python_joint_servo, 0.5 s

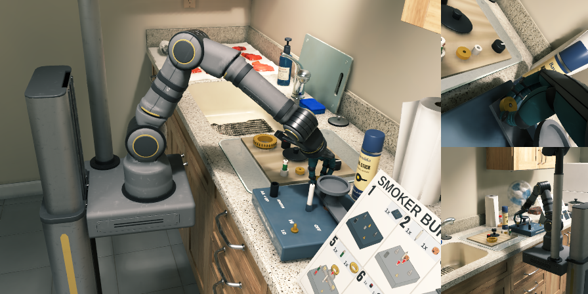R joints 7 19 -25 105 55 45 -86, 498 -137 998, 1 0 -100, 94 35 0, 21, tips 13 22 105, 20 56 105, 5 56 105. Torso joints 565. Base. Camera 7 -1032 1611, 21 86 -47, 97 -22 4
arm.servo_j([0.117, 0.330, -0.438, 1.840, 0.959, 0.778, -1.498])
arm.gripper.move(0.021)
arm.move_thumb(0.013, 0.022, 0.105)
arm.move_index(0.020, 0.056, 0.105)
arm.move_middle(0.005, 0.056, 0.105)
torso.move(0.565)
base.move(0.000, 0.000, 0.000)

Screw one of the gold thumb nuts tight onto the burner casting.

arm.servo_j([0.038, 0.277, -0.471, 1.910, 0.911, 0.626, -1.280])
arm.gripper.move(0.004)
arm.move_thumb(0.016, 0.052, 0.093)
arm.move_index(0.019, 0.042, 0.101)
arm.move_middle(0.004, 0.042, 0.100)
